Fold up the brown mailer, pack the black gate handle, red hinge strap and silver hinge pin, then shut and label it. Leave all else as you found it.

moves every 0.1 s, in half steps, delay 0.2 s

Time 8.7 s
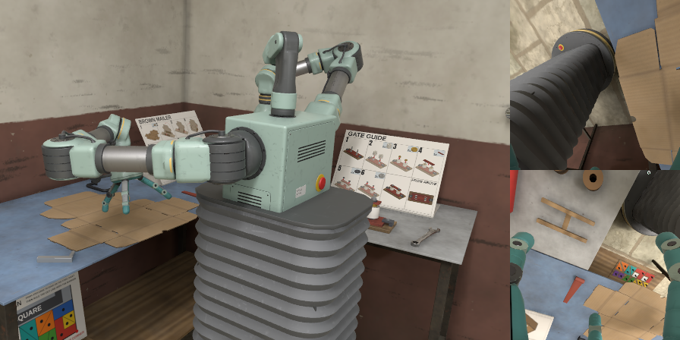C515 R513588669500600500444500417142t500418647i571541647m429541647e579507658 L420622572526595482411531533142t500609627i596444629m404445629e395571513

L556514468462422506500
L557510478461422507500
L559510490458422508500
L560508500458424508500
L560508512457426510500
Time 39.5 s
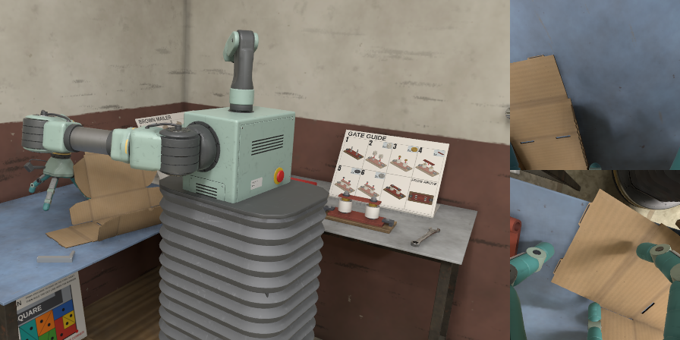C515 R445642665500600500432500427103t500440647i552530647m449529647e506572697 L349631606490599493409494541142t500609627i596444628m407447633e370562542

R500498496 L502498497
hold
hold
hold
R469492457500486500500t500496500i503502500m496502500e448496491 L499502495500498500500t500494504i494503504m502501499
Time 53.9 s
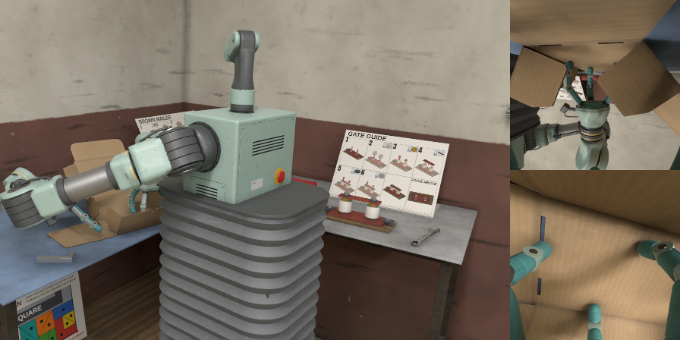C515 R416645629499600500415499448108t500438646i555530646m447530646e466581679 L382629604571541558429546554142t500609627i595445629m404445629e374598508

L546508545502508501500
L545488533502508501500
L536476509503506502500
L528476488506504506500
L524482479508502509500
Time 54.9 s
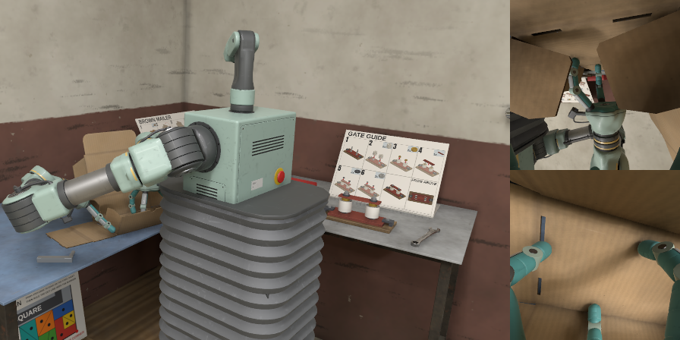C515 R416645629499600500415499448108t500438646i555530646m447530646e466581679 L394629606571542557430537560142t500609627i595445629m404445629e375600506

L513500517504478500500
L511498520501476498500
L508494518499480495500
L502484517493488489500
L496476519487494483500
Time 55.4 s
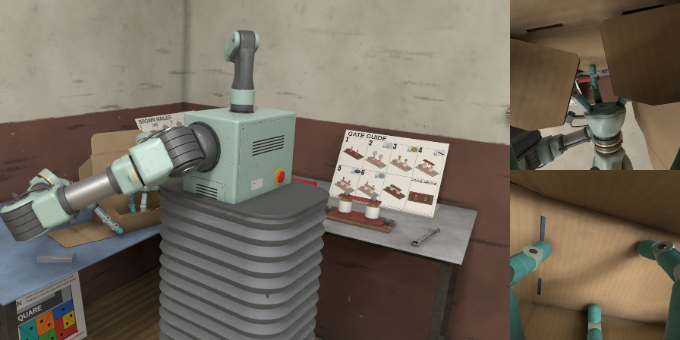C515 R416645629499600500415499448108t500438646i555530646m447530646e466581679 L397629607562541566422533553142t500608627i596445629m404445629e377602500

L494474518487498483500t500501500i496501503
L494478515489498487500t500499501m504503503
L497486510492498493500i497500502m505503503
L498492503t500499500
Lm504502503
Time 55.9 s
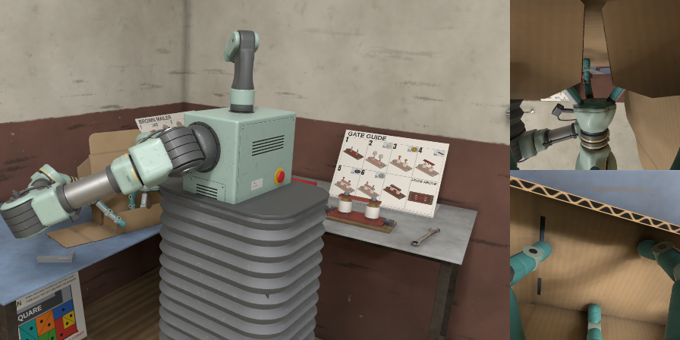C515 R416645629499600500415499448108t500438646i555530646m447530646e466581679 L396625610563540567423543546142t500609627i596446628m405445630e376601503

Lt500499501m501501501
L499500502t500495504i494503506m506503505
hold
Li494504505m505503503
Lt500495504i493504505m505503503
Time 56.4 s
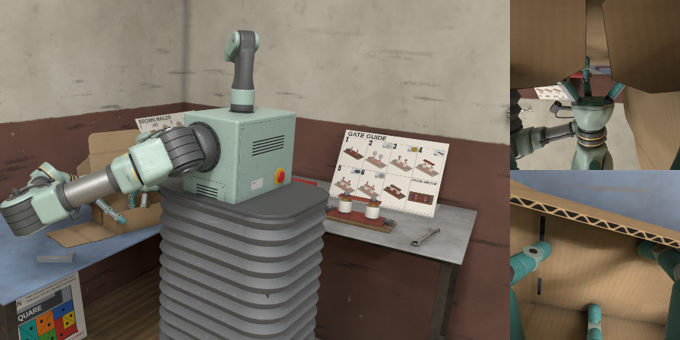C515 R416645629499600500415499448108t500438646i555530646m447530646e466581679 L395625610563541566423545545142t500607628i595445629m412449634e376600503

Lm504503502
L502500501t500496503m503502501
Lt500496503i496502503m503502501
Lt500496503i496503503
hold
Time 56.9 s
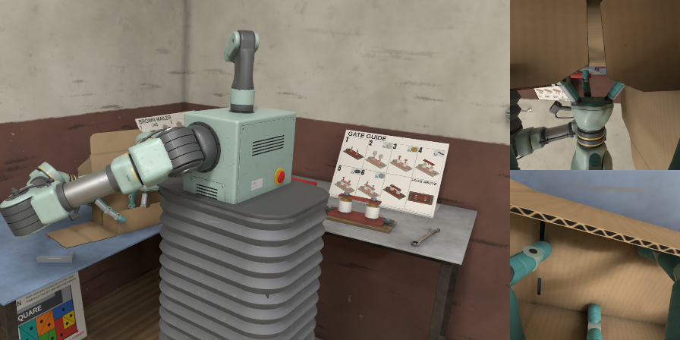C515 R416645629499600500415499448108t500438646i555530646m447530646e466581679 L395625610562541566423545545142t500603632i590449633m419454639e376600503

Li496503503m501500501
Lt500496502
hold
L501500503t500496503m501501501
hold
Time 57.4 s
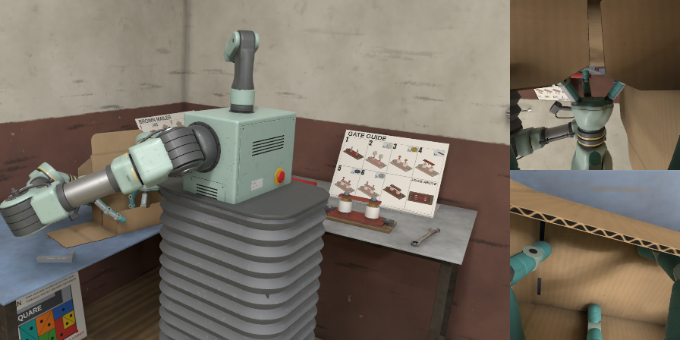C515 R416645629499600500415499448108t500438646i555530646m447530646e466581679 L395625609562541567423545545142t500601633i588450634m421454640e376600503

L500500500
L500500500i496504503m501501501
L498500499
Lt500496503i495504504m503501502
Lt500494503i494505504m505502502
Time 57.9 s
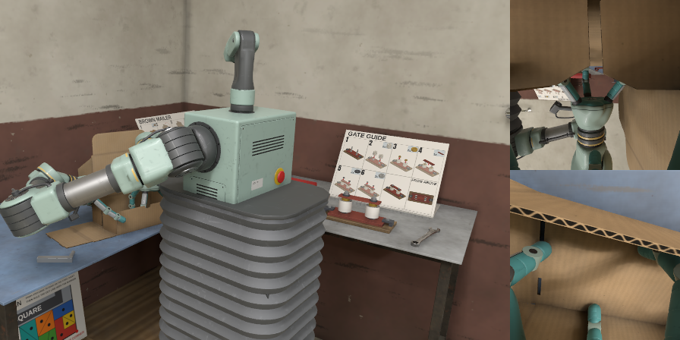C515 R416645629499600500415499448108t500438646i555530646m447530646e466581679 L394625609562541567423545545142t500599635i587450635m422455641e376600502

Lt499494504i492506505m506503503
Lt499494504i491507505m506504503
Lt499490506i487509508m509506505
Lt499489507i487510509m510506505
Lt499489506i486511509m510506504
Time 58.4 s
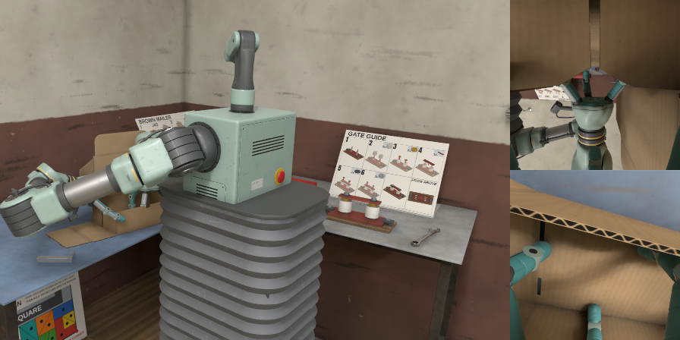C515 R416645629499600500415499448108t500438646i555530646m447530646e466581679 L394625609562541567423545544142t500595638i583452637m428458644e376600502

R508514502 Lt499488506i485513509m508504503
R508488502 Lt499488505i483514509m507504502
R509454501 L503498506501502498500t499488505i482515509m506503501
R507418500 Lt499487505i481517510m506503501
R509398496t500499500i501501500m499501500 L505496499t499486506i483519510m505503501
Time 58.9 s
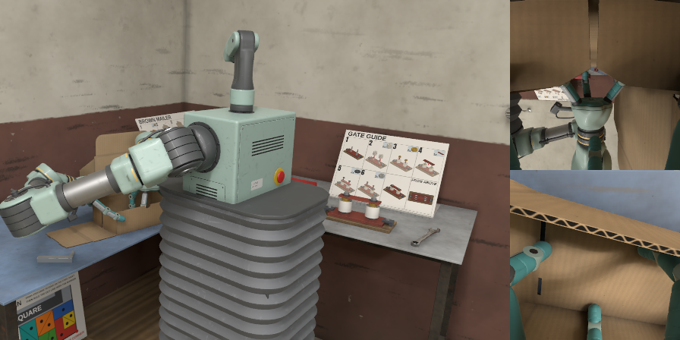C515 R416645629500600500415500448108t500437646i554531646m446530647e466581679 L393625609562541567422545544142t500591640i581451639m441466650e376600502

R513400494 Lt499485506i483521509m505503501
R513428494 L504496498500498500500t499485506i482522509m505503501
R509458496 L502498501500494500500t499484507i481523510m505503501
L500498504500486500500t499483507i480524510m505503501
L499498506498480499500t498482507i480525509m505503500
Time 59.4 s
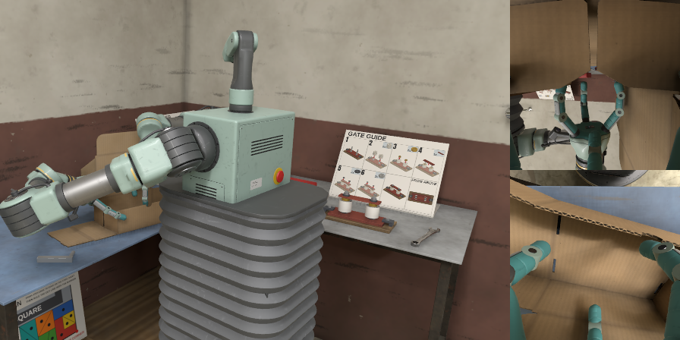C515 R418628629500600500415500448111t500436647i555532647m445532647e465569680 L394625609563540567423545545142t500592640i577450640m449471651e376600502

L497498505498478499500t498482507i481525509
L500498504500482500500t498482507i481526510
L501498503500486500500t498482507
Lt498482507i482527509
Lt498482507
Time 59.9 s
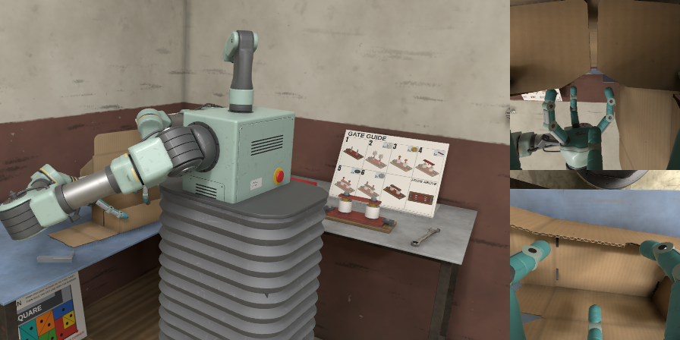C515 R418626628500600500415500448111t500436647i555532647m445532647e465568680 L393625610554541574418545535141t500593640i577451640m455474652e377601498

Lt498482507
Lt497482507
Lt497482507i482528509
Lt497482507
L503498499t497482507
Lt497482507i482528509
Lt497482507
L503498499t497482507i482528509
Lt497482507
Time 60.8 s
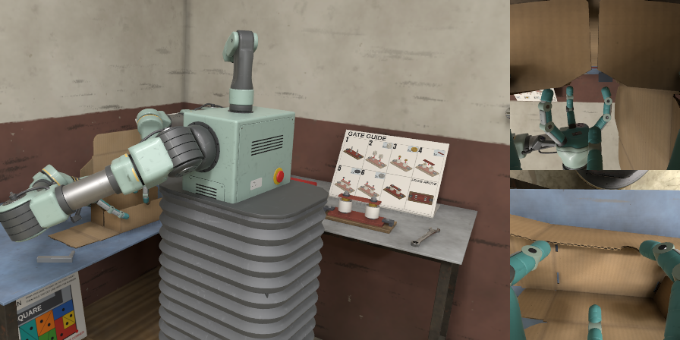C515 R418626628500600500415500448111t500436647i555532647m445532647e465568680 L393625610552541575417545533141t500593639i578452640m455474652e377601497

Lt496482507
Lt496482507
R506494513500492500500t500495500i504503500m496503500 Lt496482507i482527509
R525480556500466500500t500491500i508505500m492505500 Lt496481508
R543466606501436498500 Lt496481508
R555470640501414498500 L504498500t496481508
R558488651501406498500 Lt496481508
R553514651502404497500 Lt496481508
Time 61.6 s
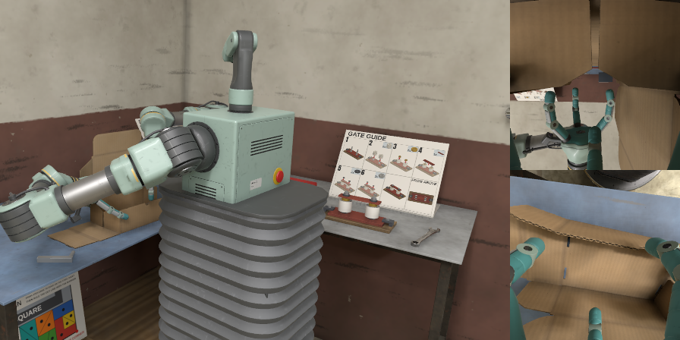C515 R421624636501600500424501435127t500429647i562536647m438536647e471565685 L393625610552540575417545533142t500594639i579453640m455474652e377601497

R546534649502402497500 Lt496481508i483526509
R536546646502402497500 Lt496481508
R528552643502402497500 Lt496481508
R520552641502404497500 Lt496481508
R509550632502410497500 Lt495481508
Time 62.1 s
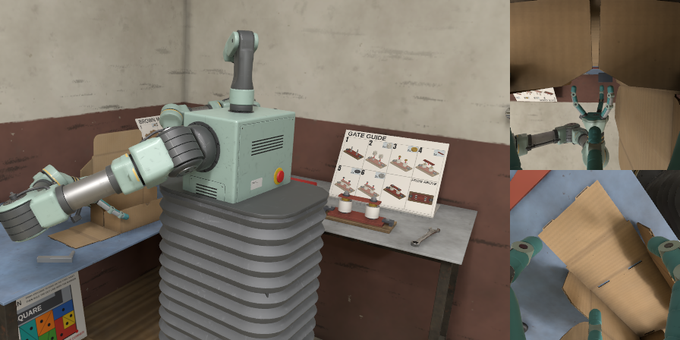C515 R431627668502600501485502401129t500427646i563536647m437536647e494559695 L393625610551541575417545532142t500594639i579453640m455474652e377601497

R477542607501438498500 Lt495481508
R449534572 Lt495481508
R429522531 Lt495481508i483526509
R431514499 Lt495481508
R444506472 Lt495481508
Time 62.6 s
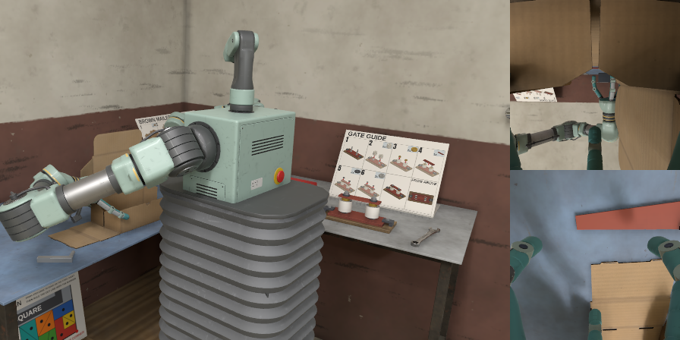C515 R430637694503600502539501408129t500427646i563537647m437536647e497561696 L393625611551541575417545532142t500594639i579453640m455474652e377601497

R461502459 Lt495481508
R480500463502500501500 Lt495481508i484526509
Lt495481508
R500498493 Lt495481508
Lt495481508
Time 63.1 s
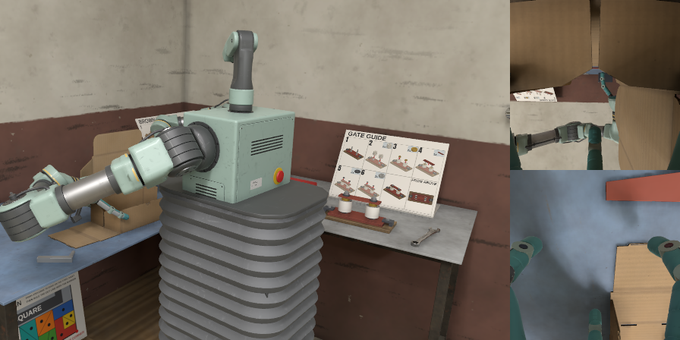C515 R418640691503600503539502408129t500427646i563537647m437536647e486564692 L393625611552541575417545532142t500594639i579453640m455474652e377601497

Lt495481508
Lt495481508
R501498498 Lt495481508
R506498494 Lt495481508
R526498483502502501500 Lt495481508
R551498467502506501500 Lt495481508
R570500448501514503500e551498520 Lt495481508
R571500433502522504500e548500516 Lt495481508
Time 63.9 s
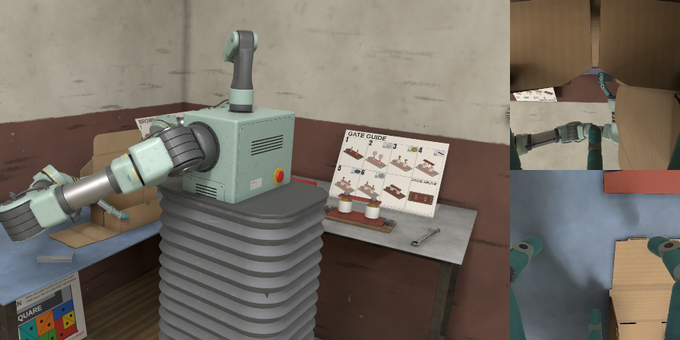C515 R419640689503600504539502408129t500427646i563537647m437536647e486564692 L393625610552541575417545532142t500594639i580453640m455474652e377601497

R557502417502526504500e529504510 Lt495481508
R538502411502526504500 Lt495481507i482526509
R516504408500524504500m500502499 Lt495482507
R499506409500524504500 Lt495482507
R480506415500524504500 Lt495482507
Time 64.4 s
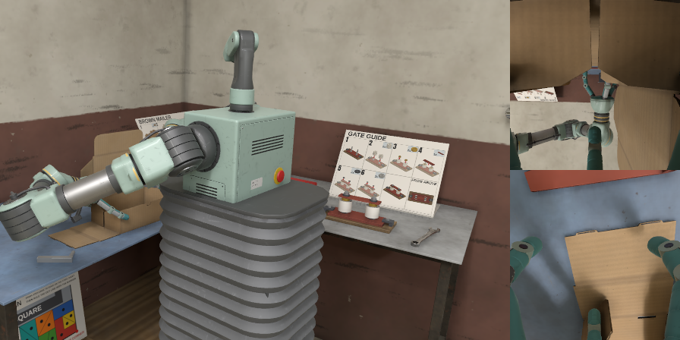C515 R431640675500600506525505403129t500427646i563537647m437535647e495564695 L393625610552541575417546533142t500593639i581453639m455474652e377601497

R463506423502522504500m498505499 Lt495482507i480526510
R453506438501514503500m494509498 Lt495483507
R446506457502508501500m492511497 Lt495483507
R445504480m494506497 Lt495483507
R445502491 Lt495483507i479526510
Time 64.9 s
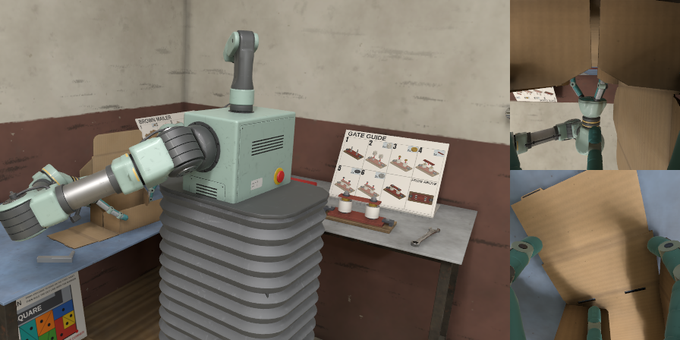C515 R427642658498600506508506400128t500427647i563536647m440535647e486568692 L393625610552541575417546532142t500593639i582454638m455474652e377600497

R462500499m497501499 Lt495483507
R488498500 Lt495483507
R524496502m499499500 Lt495483507
R553494508m500498501 Lt495483507
R570492527500492500500m501497501 Lt495483507
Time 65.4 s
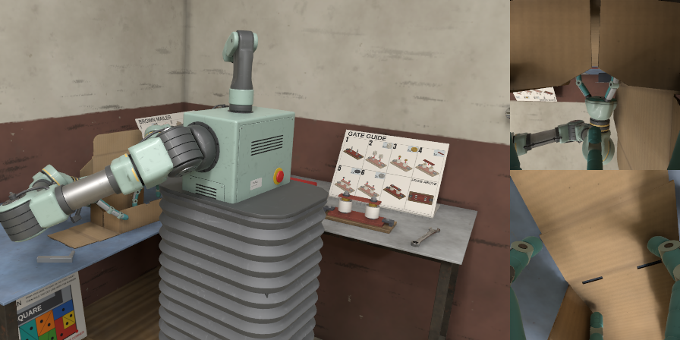C515 R417643656498600507506507400132t500427646i563536647m434541645e477569688 L393625610552541575417546532142t500593639i581454639m455474652e377601497

R572490547499484497500m501497501 Lt495483507
R560488572498478496500m501497501 Lt495483507
R551486583497474494500m502498501 Lt495483507
R567484580499472495500 Lt495483507i479525510
R590480564499472495500m501500500 Lt495483507
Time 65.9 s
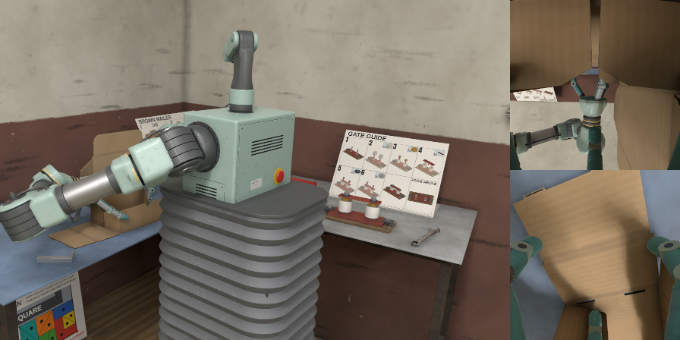C515 R429642662499600506513506401131t500427646i563536647m435537646e490567693 L393625610552541575417546532142t500593639i581454639m455474652e377601497

R614478534498476496500e608474521 Lt495483507e501502503
R623474504498480496500 Lt495483507i479526510
R624476473498484496500 Lt495483507
R608482449499486495500 Lt496483507
R559504426499488497500 Lt496483507
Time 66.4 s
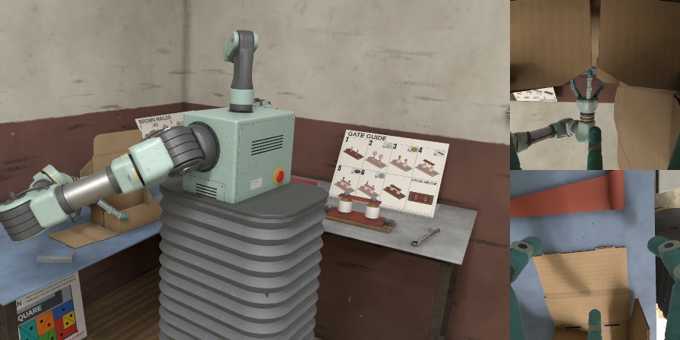C515 R448638674501600504532504405130t500427647i563536647m437536647e511562698 L393625610552541575417546532142t500593639i581454639m455474652e377601497

R506522422499492497500 Lt496483507
R462524462499494497500 Lt496483507
R439514513499496497500 Lt496483507
R428506541500494500500 Lt496483507
R421504540500492500500 Lt496483507
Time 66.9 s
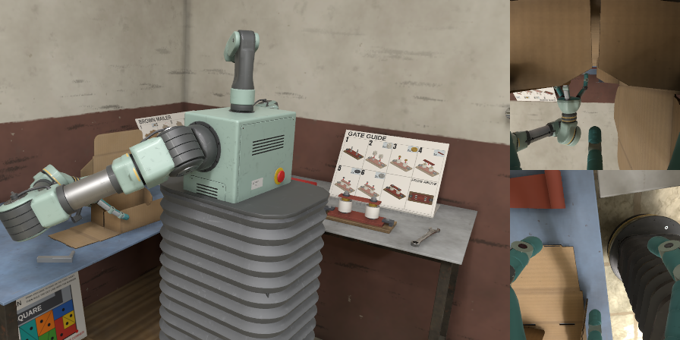C515 R459639662502600504540503408130t500427647i563536647m437536647e514563699 L393625610552541575417546532142t500594639i580454639m455474652e377601497

R417502519499492502500e431496488 Lt496482508
R415502499500492500500 Lt495482508
R421502477502492501500m499498500 Lt495481508i481525509
R428504461502492501500 Lt495481508i482525509
R444504445501492503500 Lt495481508
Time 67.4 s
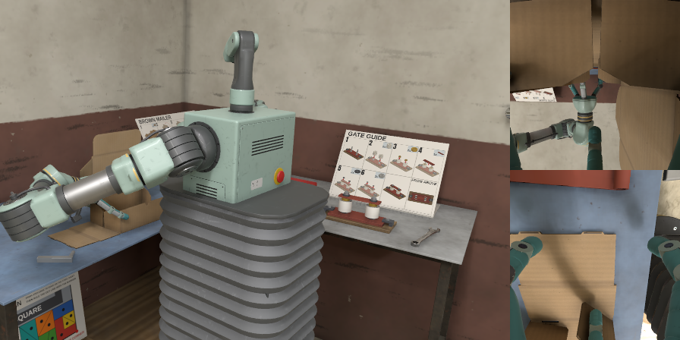C515 R442641668503600503545501411130t500427647i563536647m438537647e501563697 L393625611551541576417545532142t500595638i579455640m455474652e377601497

R456502435499492502500 Lt495481508
R473504431m490503497 Lt495481508
R488504433500496500500m488504497 Lt495481509
R508504438m492503498 Lt495481508
R516500445m495503498 Lt495481508
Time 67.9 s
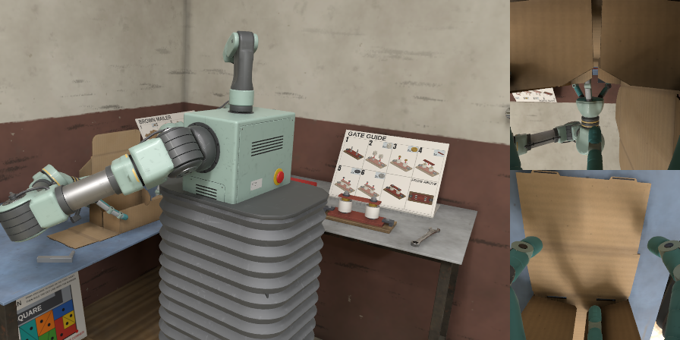C515 R430642658502600503550502414127t500427647i563536647m440534648e486564692 L393625610551541575417545532142t500595638i579455640m455474652e377601497

R516500461 Lt495481508i482525509
R508498486m499502499 Lt495481508
R495498520m501502500 Lt495481508
R491496548500500500500 Lt495481508
R499494573500502500500m503501501 Lt495481508
